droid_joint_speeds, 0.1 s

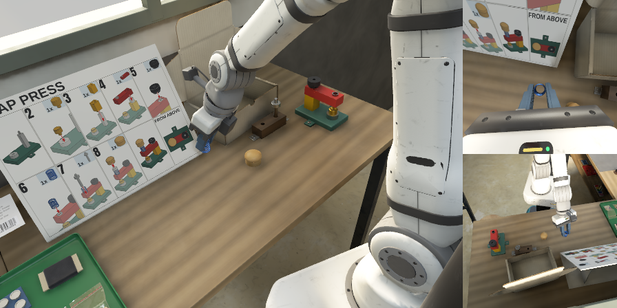R joints -23 8 127 16 21 153, 487 202 102, 33 25 -91, 58 -81 -1, 23. Torso joints 424. Camera -126 335 593, 72 -23 -65, -36 -93 -7

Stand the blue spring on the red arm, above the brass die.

[0.51, -0.18, 0.09, -0.03, 0.12, 0.02, 0.89, 0.000]
